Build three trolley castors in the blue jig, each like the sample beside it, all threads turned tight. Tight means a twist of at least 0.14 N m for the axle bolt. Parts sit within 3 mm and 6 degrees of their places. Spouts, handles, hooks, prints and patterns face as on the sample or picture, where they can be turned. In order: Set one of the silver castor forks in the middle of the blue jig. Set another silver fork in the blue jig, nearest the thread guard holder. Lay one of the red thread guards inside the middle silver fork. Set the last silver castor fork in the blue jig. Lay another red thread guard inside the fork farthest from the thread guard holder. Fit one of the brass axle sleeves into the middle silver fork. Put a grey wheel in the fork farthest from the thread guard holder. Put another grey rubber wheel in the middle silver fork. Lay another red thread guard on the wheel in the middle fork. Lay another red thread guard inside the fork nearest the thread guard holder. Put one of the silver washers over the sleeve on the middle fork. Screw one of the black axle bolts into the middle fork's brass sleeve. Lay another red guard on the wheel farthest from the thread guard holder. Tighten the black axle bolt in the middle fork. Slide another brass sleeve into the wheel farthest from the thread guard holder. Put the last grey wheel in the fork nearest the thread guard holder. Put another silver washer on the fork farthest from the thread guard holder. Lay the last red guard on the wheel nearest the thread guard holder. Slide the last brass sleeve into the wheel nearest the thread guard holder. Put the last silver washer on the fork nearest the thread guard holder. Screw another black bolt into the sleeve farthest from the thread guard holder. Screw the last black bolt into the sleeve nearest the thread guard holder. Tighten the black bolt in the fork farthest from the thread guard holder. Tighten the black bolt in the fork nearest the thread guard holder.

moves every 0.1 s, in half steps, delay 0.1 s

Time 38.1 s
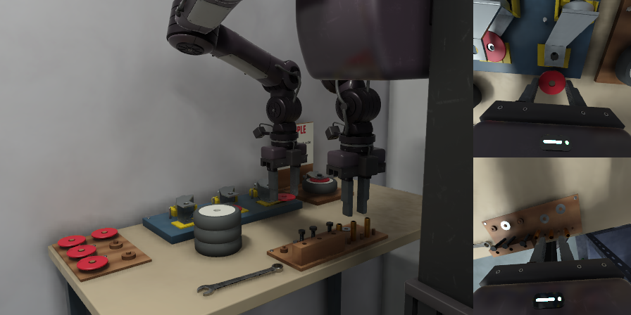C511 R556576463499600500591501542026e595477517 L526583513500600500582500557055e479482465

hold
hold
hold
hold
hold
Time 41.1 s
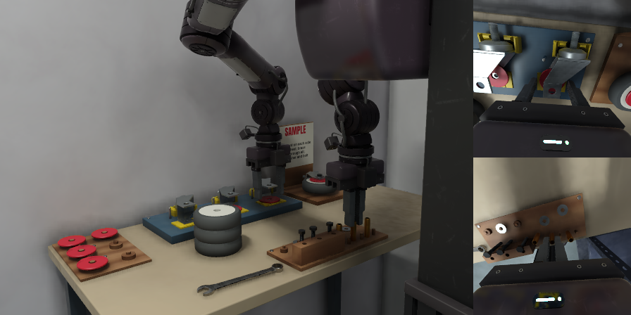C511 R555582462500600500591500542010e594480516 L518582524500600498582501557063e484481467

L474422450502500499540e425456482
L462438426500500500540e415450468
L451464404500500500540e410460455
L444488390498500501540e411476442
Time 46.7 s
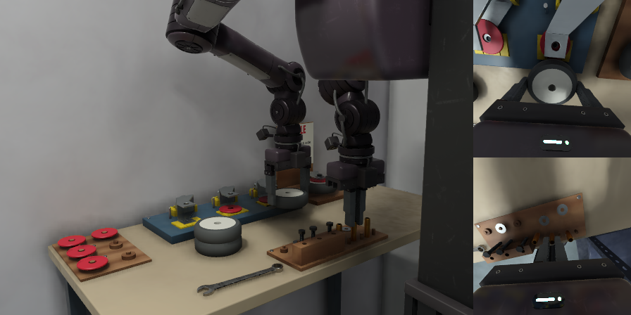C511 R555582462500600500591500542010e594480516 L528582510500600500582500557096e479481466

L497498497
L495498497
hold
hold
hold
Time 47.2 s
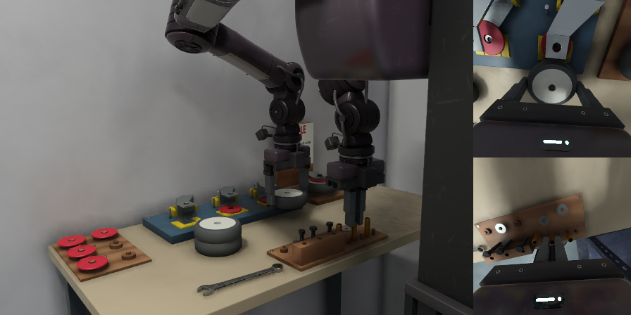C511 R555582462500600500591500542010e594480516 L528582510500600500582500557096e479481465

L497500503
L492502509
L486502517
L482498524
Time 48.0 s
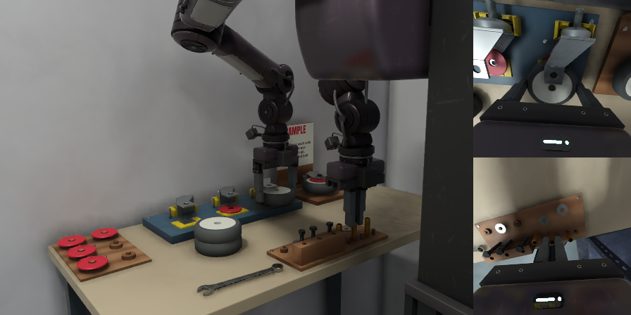C511 R555582462500600500591500541010e594480516 L521583520500600499582500557096e481480467

L484500522
L491502511502500499510
L497502503502500499508
hold
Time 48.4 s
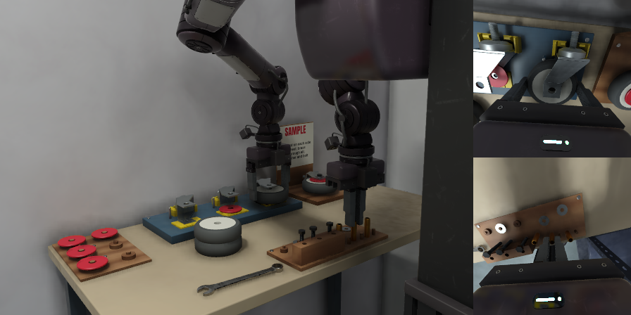C511 R555582462500600500591500542010e594480516 L518584524500600500582500557096e484480467

hold
L499496496
L499482496
L499466496
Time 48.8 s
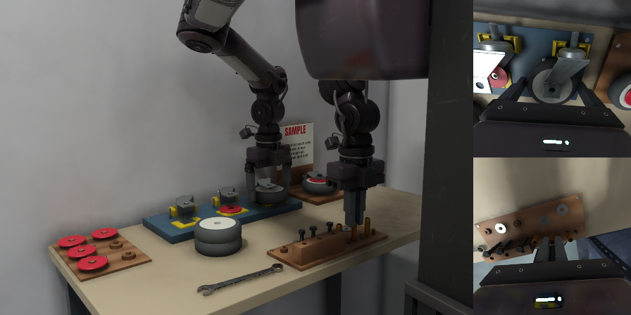C511 R555582462500600500591500542010e594480516 L518584524500600500582500557104e484480467

L494454487
L487452473500500500506
L472464444e438472482
L457478417
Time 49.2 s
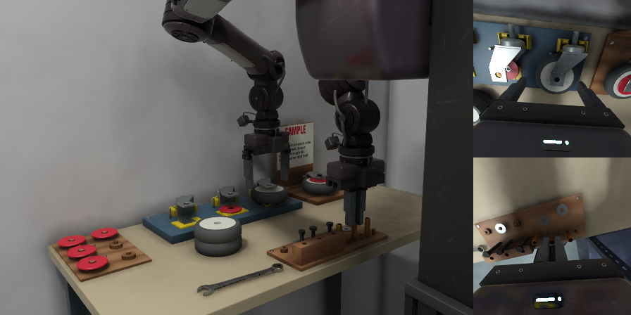C511 R555582462500600500591500542010e594480516 L516574520500600501582499557104e477475466

L447488397
L444496390
L444500390498502501500
L444500390
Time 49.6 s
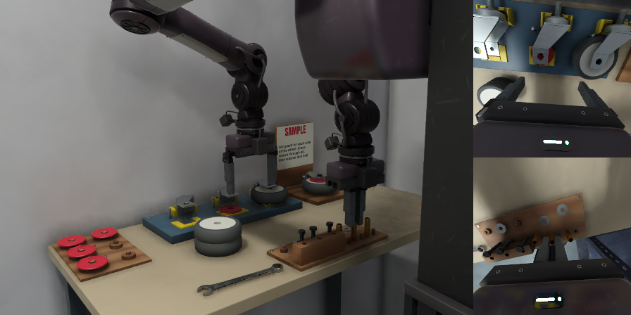C511 R555582462500600500591500542010e594480516 L504572498500600501582499557110e456472455

L446498389
L447500391
L452504400
L458508415e461490430
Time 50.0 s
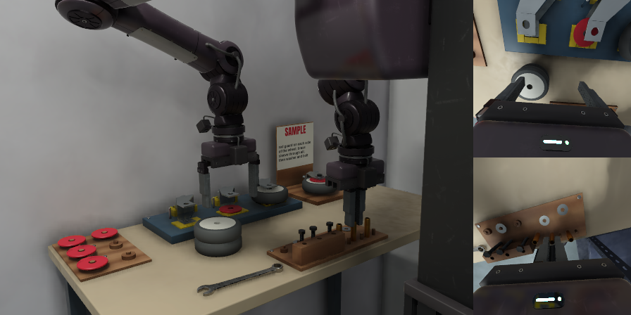C511 R555582462500600500591500541010e594480516 L493572477500600500583500556110e440471436

L471512440e476494451
L485514467
L495508485
L501502496
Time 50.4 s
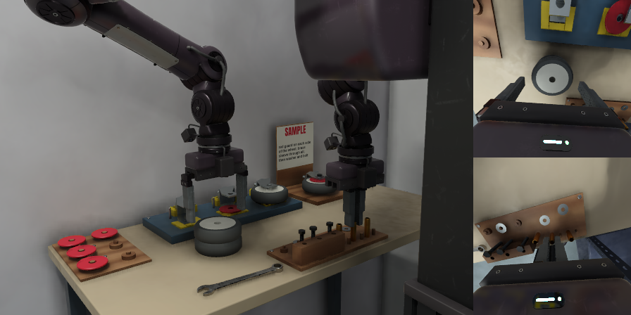C511 R555582462500600500591500542010e594480516 L486575463500600500583500556110e434470424

hold
hold
hold
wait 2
L504498501
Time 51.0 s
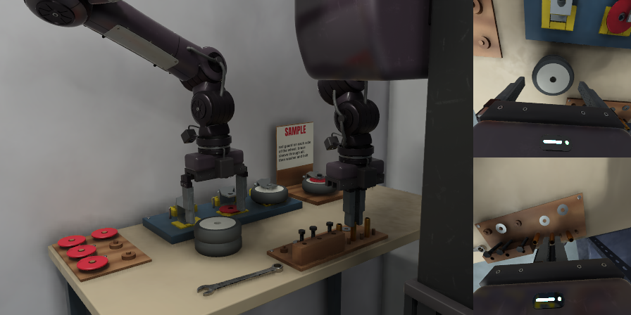C511 R555582462500600500591500541010e594480516 L486575463500600500583500556110e434470424

hold
hold
hold
L502510499
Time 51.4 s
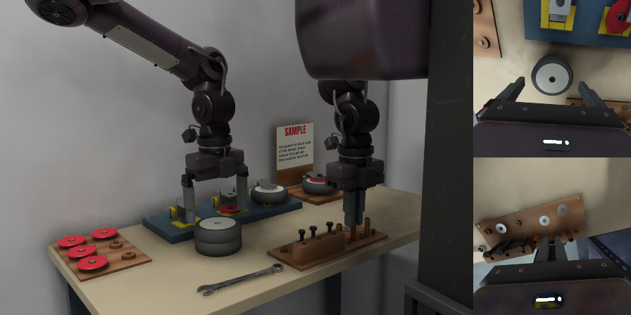C511 R555582462500600500591500542010e594480516 L486575463500600500583500556110e434470424

L502522499
L502530499
L502532499
L502526499
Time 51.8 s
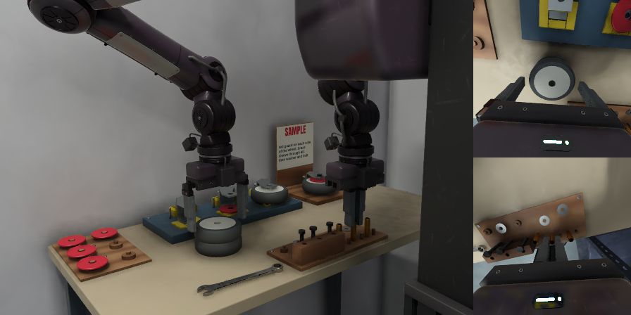C511 R555582462500600500591500542010e594480516 L486579463500600500583500556110e435473425

L502516499502500499480
hold
hold
L502500499
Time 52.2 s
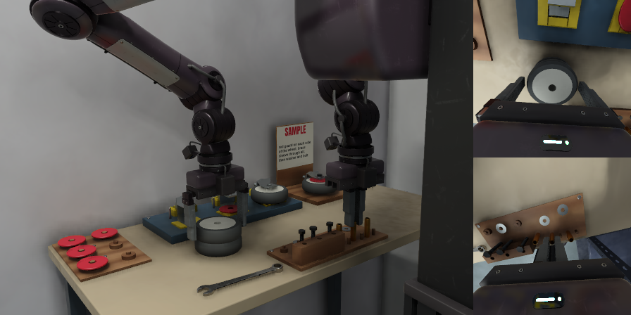C511 R555582462500600500591500542010e594480516 L486584463500600500583500556109e435475425

L502500499
hold
L502498499
L504488501500500500493
L511476507500500500504
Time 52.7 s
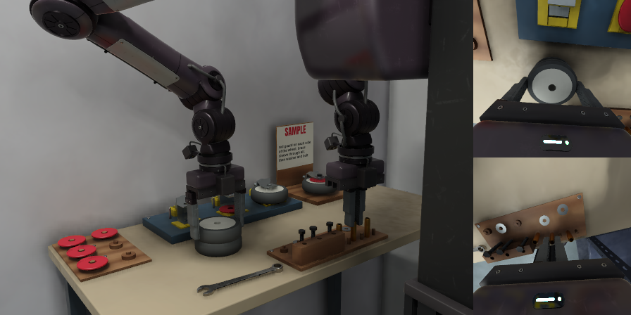C511 R555582462500600500591500542010e594480516 L486584463500600500583500556096e435475425

L527474527
L547480548
L562490571
L571498585e562512590
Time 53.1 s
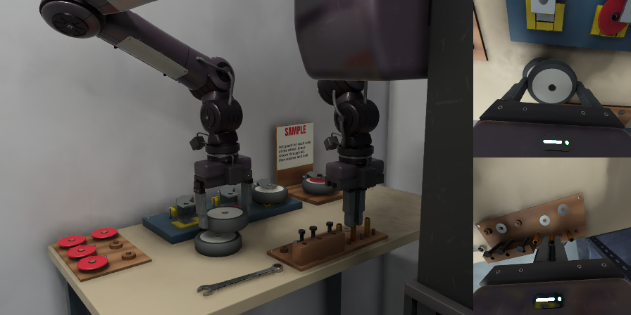C511 R555582462500600500591500541010e594480516 L492579469500600500583499556096e438474432

L558504585e565510580
L537510578500498500500e554510559
L514514557
L498512532
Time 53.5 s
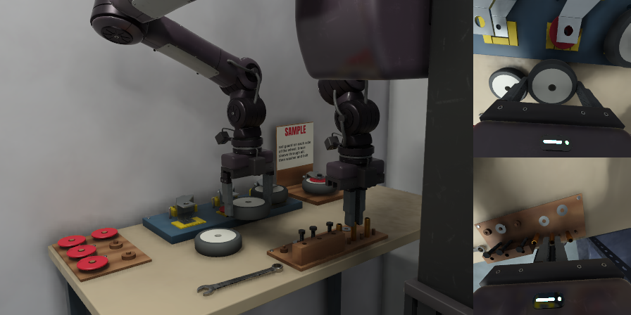C511 R555582462500600500591500541010e594480516 L504581488500600499582500557096e451477449

L493506513
hold
L499498498
hold
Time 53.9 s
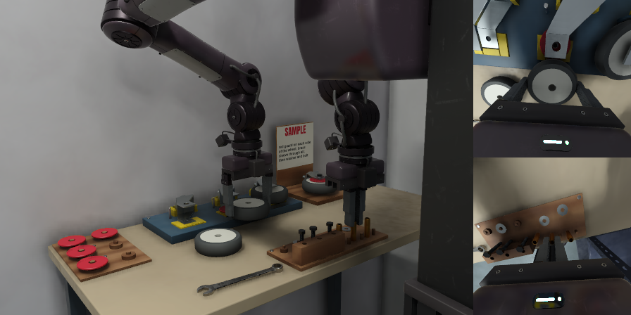C511 R555582462500600500591500542010e594480516 L503583492500600500582500557096e453478451

L500498500
L497498503
L492500509
L487500519
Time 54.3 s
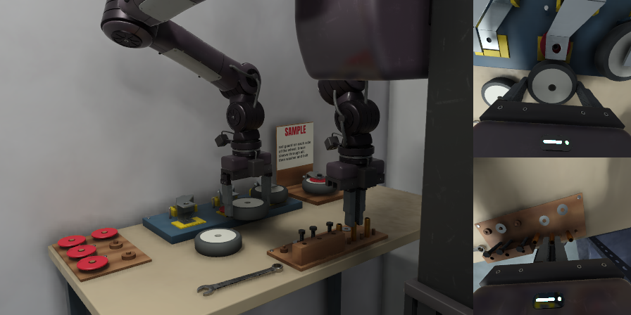C511 R555582462500600500591500542010e594480516 L502583493500600500582500557096e453478451

L482498524
L477498532501500502500
L473498540
L474498537
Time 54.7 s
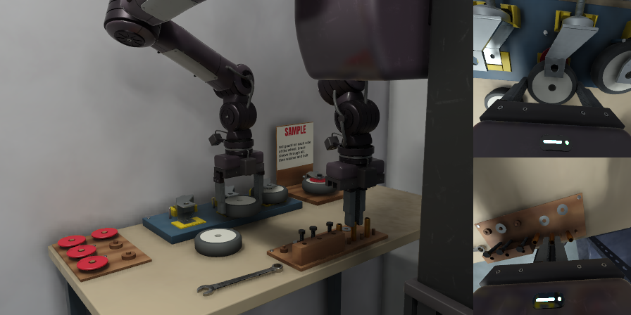C511 R555582462500600500591500541010e594480516 L498583500500600500582501557096e455478452

R501498497 L477498532
L484500522
L491502511502500499510
L497502503500500500508
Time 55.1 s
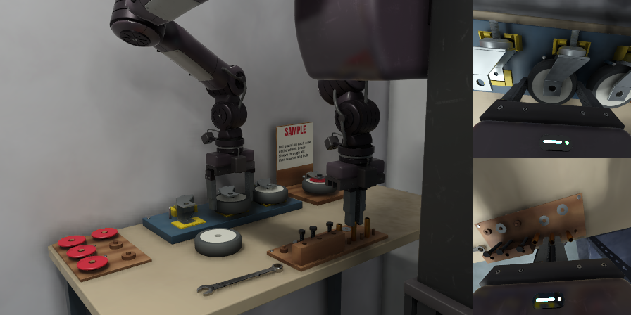C511 R555582462500600500591500541010e594480516 L493583507500600500582500557096e457477454

hold
hold
L501496497
L501482497
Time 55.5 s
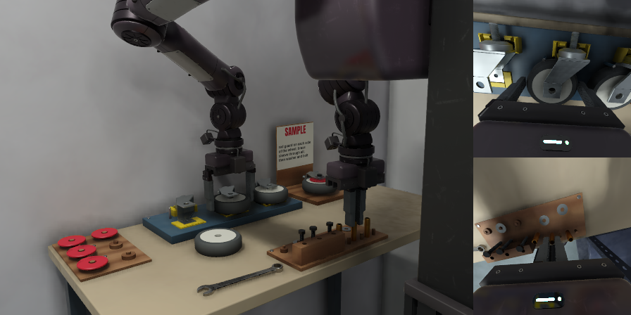C511 R555582462500600500591500542010e594480516 L493584507500600500582500557104e457477454

L499466496502498499500
L487456492500486500500
L468452485500466500464
L439464473499440498500
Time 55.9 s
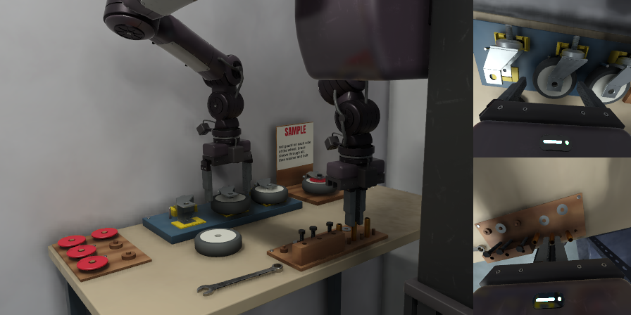C511 R555582462500600500591500541010e594480516 L492577507500600500580500561104e454474452

L410478461497416497500e446494441
L398486456497402497500e448498435
L399492458499398498500e453506431
L405496458501398497500e459508429
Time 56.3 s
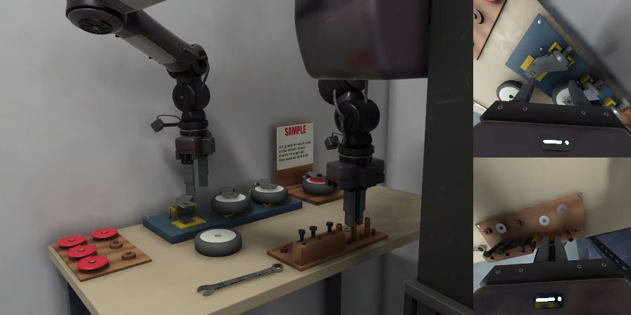C511 R555582462500600500591500542010e594480516 L471571498502600499522500598068e443473439

L408498460501396496500e466508431
L406500462501396496500e473508433
L406504462501396497500e479508440
R502500499 L404510461502396499500e484508442
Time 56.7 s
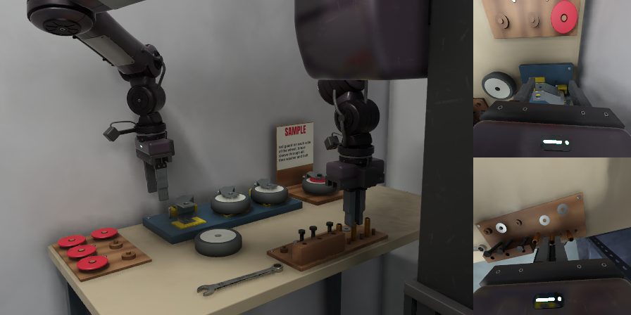C511 R555582462500600500591500542010e594480516 L449572490504600503445500584068e434474422

L404516461502398499500e489508451
L411532463502406499500
L423544468502418499500
L452544480502442499500
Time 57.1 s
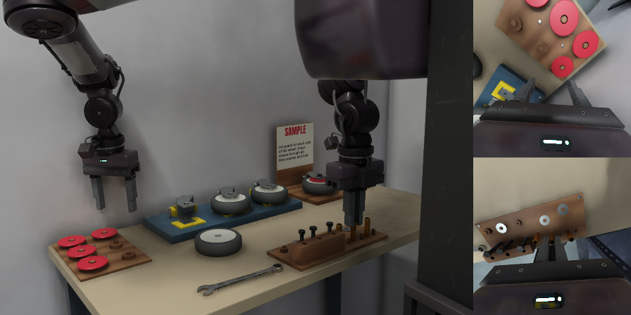C511 R555582462500600500591500542010e594480516 L428578481502600506403500523068e431476411

L481536491503468501500
L497518499501486502500
L502502499
L504498499
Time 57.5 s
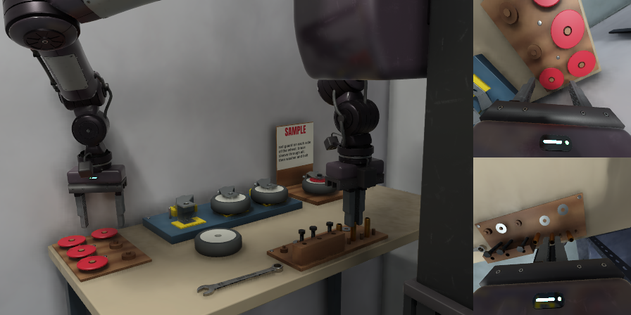C511 R555582462500600500591500542010e595480516 L423584480500600507400500501068e432480409

hold
L501500497
L502508499
L504518501502500499500
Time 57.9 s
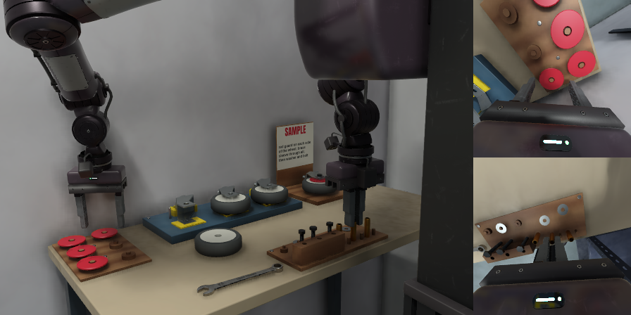C511 R555582462500600500591500542010e595480516 L423585480500600507400500501068e432480409

L504518501
L504512499500500500483
L504506499
hold
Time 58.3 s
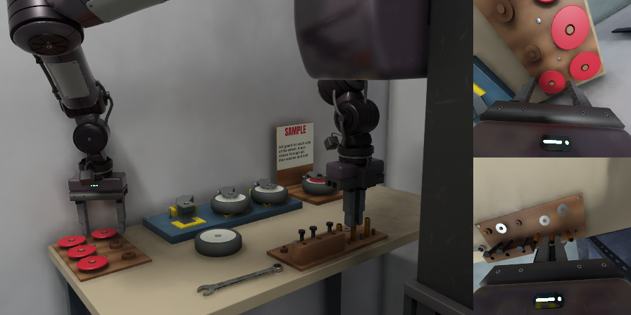C511 R555582462500600500591500542010e595480516 L423588480500600508400500501068e432482410

hold
hold
hold
L502496499
L504482499500500500495
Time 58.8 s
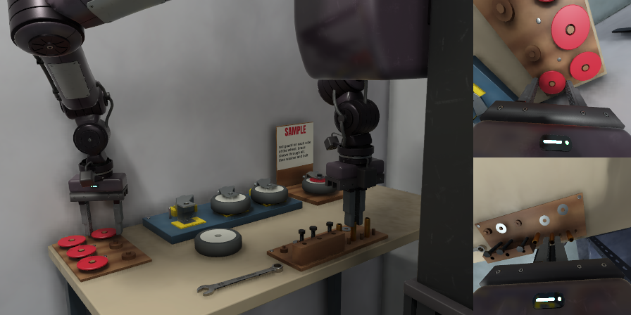C511 R555582462500600500591500541010e595480516 L424589480500600508400500501055e433482410

L508464500
L530444503
L558434505501502502500
L589442510500512500500e496480508
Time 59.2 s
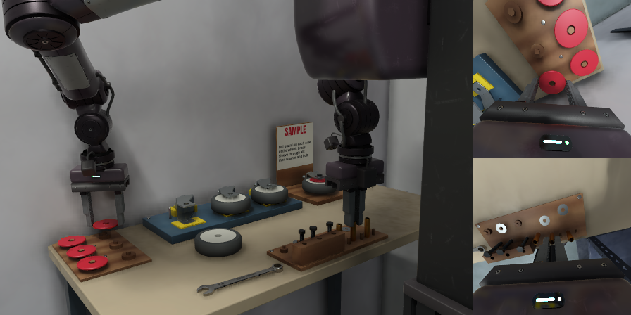C511 R555582462500600500591500542010e595480516 L426582480500600508400500501055e431479408

L609460514500528500500
L610476516500560500500
L601486514498588501500
L593492511498600501500
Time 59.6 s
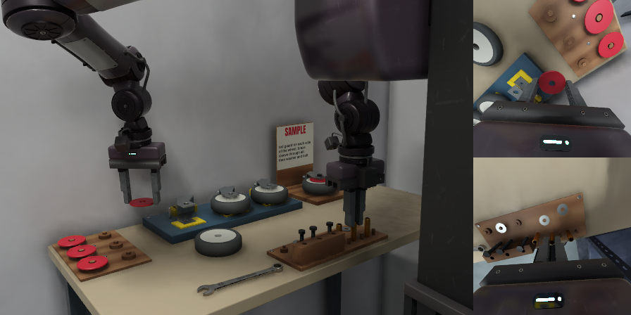C511 R555582462500600500591500541010e595480516 L448572483502600508403500526055e431477410

L589496510499602498500
L587498508499600498500e514494552
L585498509500600500500
L581500510500600500500
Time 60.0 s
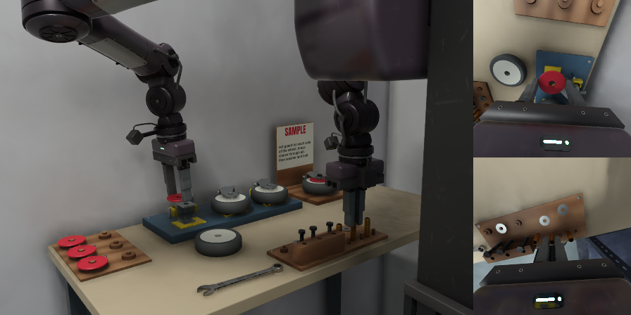C511 R555582462500600500591500541010e594480516 L467571486507600504449500586055e434476420

L581500512500602500500
L582502514502602499500
L583506516502600499500e544494574
L580512521500596500500
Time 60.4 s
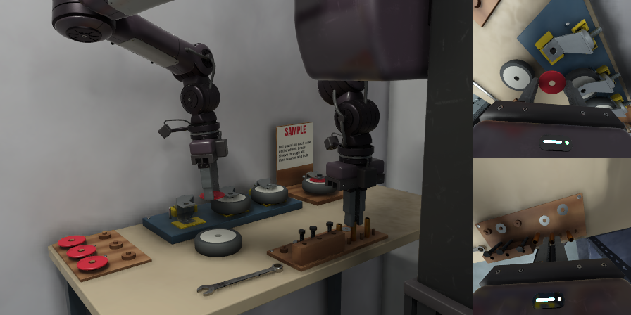C511 R555582462500600500591500541010e594480516 L485572489508600498525500597055e440476434

L574516529500588500500
L549520529500564500500
L518518524502538499500
L502510512502516499500
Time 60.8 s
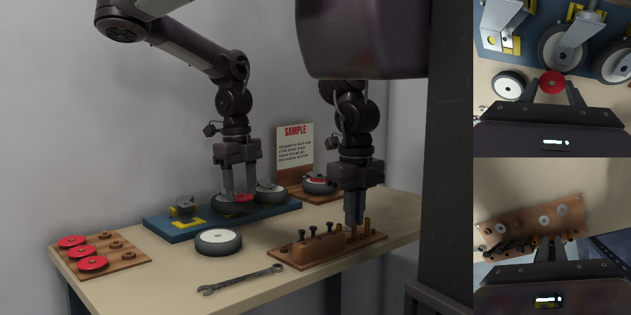C511 R555582462500600500591500542010e594480516 L500576495505600493578501563055e452476450

hold
L499500496500500500500
L501498497
L502498499
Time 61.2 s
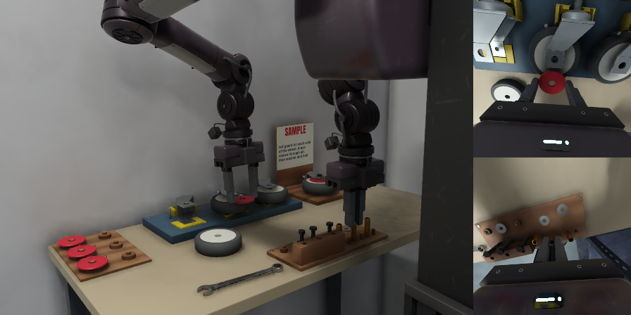C511 R555582462500600500591500542010e594480516 L500577497505600493583500556055e453476451

L497502503
L492506509
L486504517
L481500525
